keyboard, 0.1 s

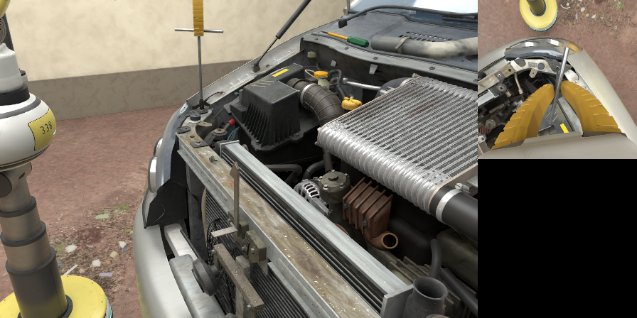R -129 195 1350, 0 100 0, -11 0 99, 12. Camera 1480, 0 43 90, 100 0 0

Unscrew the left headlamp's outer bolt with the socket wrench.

> e6 z40
